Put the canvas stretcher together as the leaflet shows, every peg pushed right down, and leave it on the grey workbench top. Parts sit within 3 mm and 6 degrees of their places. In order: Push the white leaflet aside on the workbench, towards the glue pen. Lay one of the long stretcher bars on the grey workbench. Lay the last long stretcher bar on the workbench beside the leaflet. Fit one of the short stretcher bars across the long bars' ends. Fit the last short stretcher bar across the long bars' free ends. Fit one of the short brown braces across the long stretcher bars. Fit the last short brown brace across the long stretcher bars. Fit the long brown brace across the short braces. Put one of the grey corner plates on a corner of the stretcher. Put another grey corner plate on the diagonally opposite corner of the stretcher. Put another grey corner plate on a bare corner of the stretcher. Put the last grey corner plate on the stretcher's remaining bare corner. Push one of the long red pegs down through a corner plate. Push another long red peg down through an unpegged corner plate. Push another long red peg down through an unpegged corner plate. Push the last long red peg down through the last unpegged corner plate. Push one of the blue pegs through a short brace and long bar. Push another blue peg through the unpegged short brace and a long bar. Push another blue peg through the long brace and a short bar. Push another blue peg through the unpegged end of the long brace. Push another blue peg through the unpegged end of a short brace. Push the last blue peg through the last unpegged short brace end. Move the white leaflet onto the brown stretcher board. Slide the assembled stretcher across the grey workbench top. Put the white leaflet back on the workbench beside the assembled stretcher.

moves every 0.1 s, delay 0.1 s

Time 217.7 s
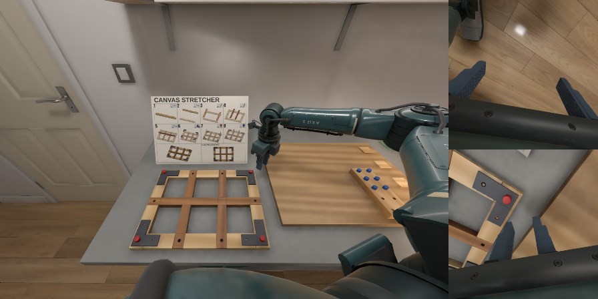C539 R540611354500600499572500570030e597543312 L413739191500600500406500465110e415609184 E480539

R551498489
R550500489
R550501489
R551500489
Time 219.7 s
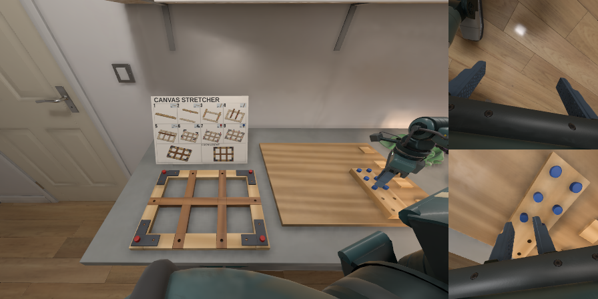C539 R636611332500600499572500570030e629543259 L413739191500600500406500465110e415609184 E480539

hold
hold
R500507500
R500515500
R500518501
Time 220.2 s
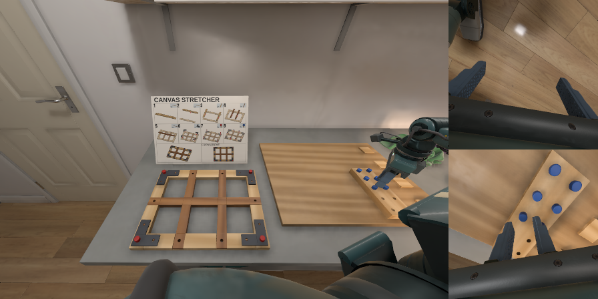C539 R637612332500600499572500570030e629543259 L413739191500600500406500465110e415609184 E480539

R500515501
R500509500
hold
hold
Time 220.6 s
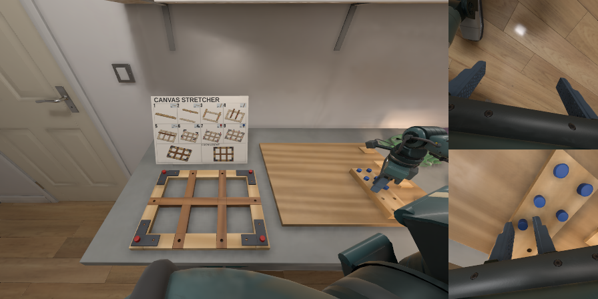C539 R637618332500600499572500570030e628543261 L413739191500600500406500465110e415609184 E480539

R499500500
R500500500500500500470
R500500500
hold
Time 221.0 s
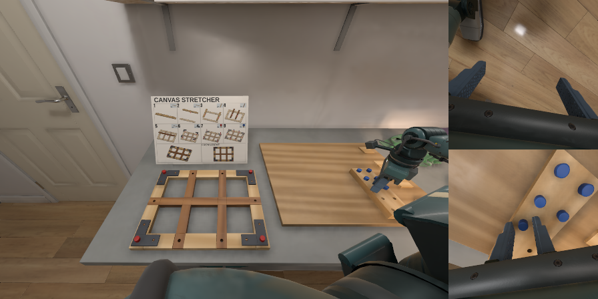C539 R637618332500600499572500570024e628543261 L413739191500600500406500465110e415609184 E480539

hold
hold
hold
R500498500
R499487500
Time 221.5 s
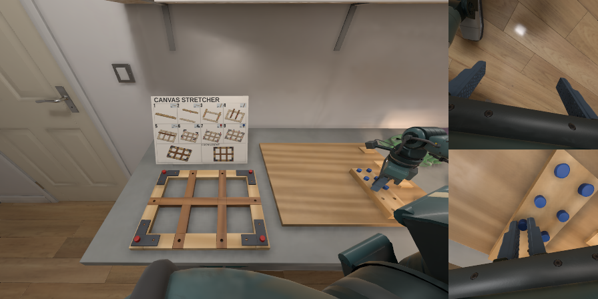C539 R637618332500600499572500570014e628543261 L413739191500600500406500465110e415609184 E480539

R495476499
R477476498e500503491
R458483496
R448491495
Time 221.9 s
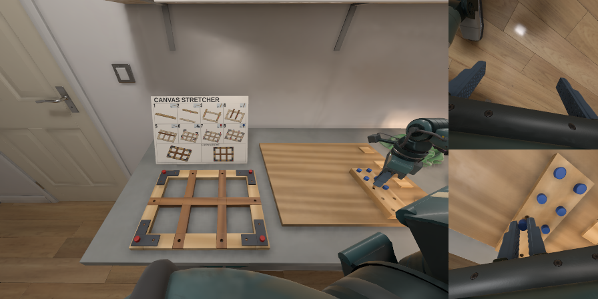C539 R632610332500600499572500570014e629543258 L413739191500600500406500465110e415609184 E480539

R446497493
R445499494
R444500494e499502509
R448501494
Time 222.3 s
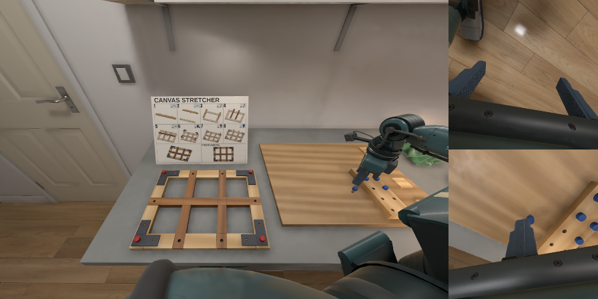C539 R609608330501600499572500570000e629543258 L413739191500600500406500465110e415609184 E480539

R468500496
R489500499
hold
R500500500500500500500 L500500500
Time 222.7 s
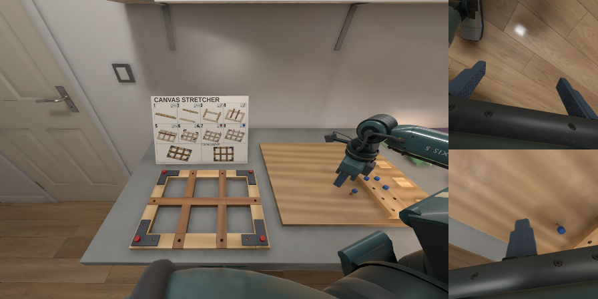C539 R595608328501600499572500570000e628543262 L413739191500600500406500465110e415609184 E480539

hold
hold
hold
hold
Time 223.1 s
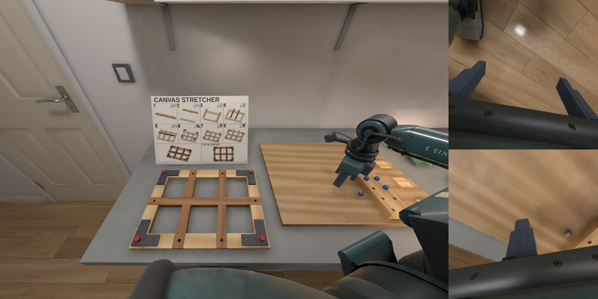C539 R595608328501600499572500570000e628543262 L413739191500600500406500465110e415609184 E480539

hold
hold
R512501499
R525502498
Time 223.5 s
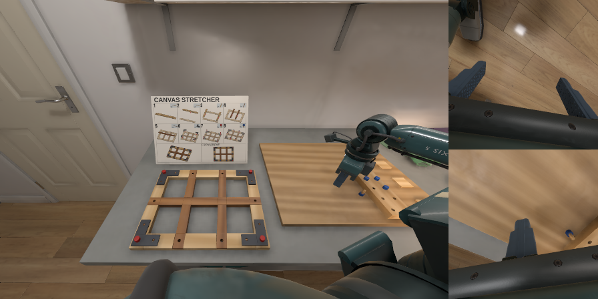C539 R595608328501600499572500570000e628543262 L413739191500600500406500465110e415609184 E480539

R537503497
R546504497
R549506497500504500500e501502484
R548509496500507501500e501503488
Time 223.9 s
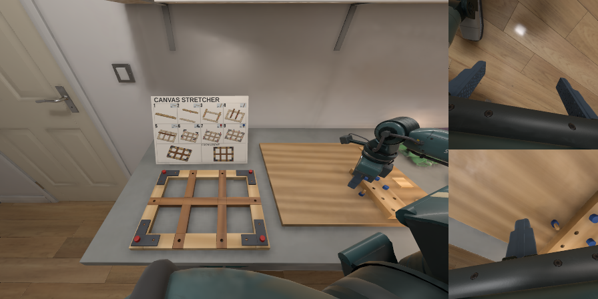C539 R610609327501600499572500570000e629543256 L413739191500600500406500465110e415609184 E480539

R541514497e500502493
R533519497
R519521499
R507520500
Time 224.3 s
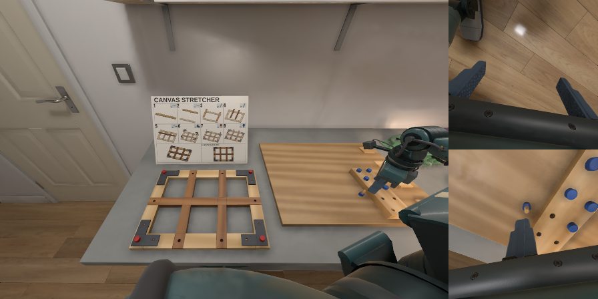C539 R628615325499600499576501565000e629544253 L413739191500600500406500465110e415609184 E480539

R498512503
R494505507
R491505510
R489505513
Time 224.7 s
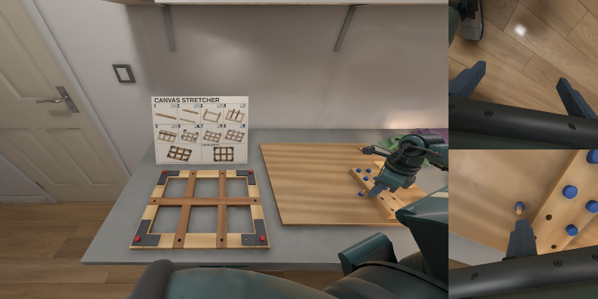C539 R630619326501600499576500565000e629543255 L413739191500600500406500465110e415609185 E480539

R488505513
R490504510
R494499505
R496498504
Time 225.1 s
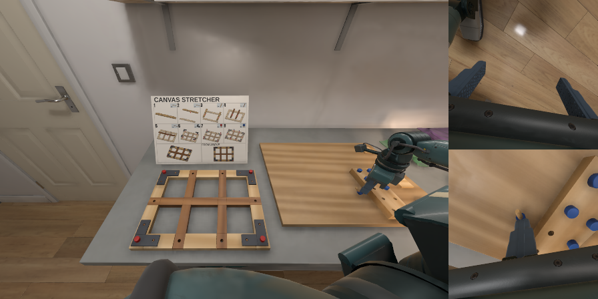C539 R626620330500600499576501565000e629543258 L413739191500600500406500465110e415609184 E480539

R499491502
R501483499
R504477496
R506476493e501503488
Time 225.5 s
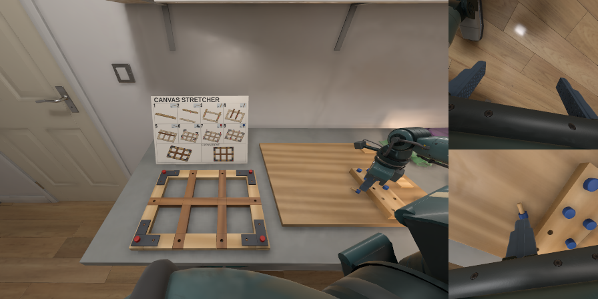C539 R625616331500600499576501565000e629543258 L413739191500600500406500465110e415609184 E480539

R507481492
R506487493
R504494496
hold
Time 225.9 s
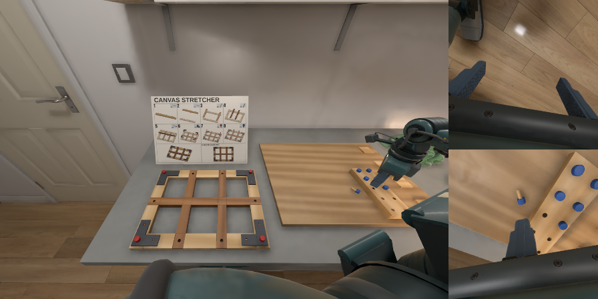C539 R627608328500600499576501565000e629544254 L413739191500600500406500465110e415609184 E480539

R500500500
hold
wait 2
R496504506500500500526
R492508511
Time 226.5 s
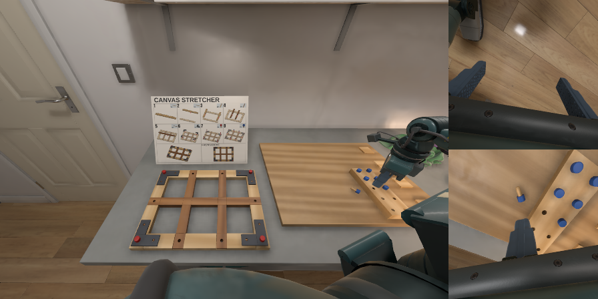C539 R628608328500600499576501565000e629544253 L413739191500600500406500465110e415609184 E480539

R491514512500495500500
R493518509500491500500
R496517504500493500500
R498514502
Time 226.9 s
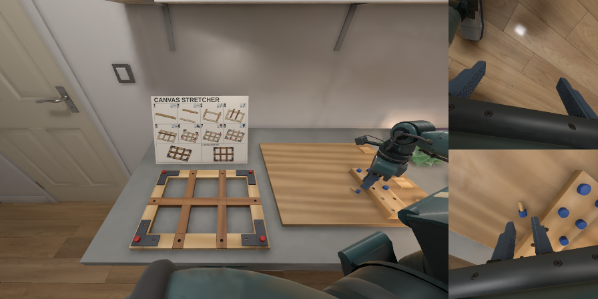C539 R624614332500600499570501571026e629543259 L413739191500600500406500465110e415609184 E480539

R500508500
hold
hold
hold
R500508500
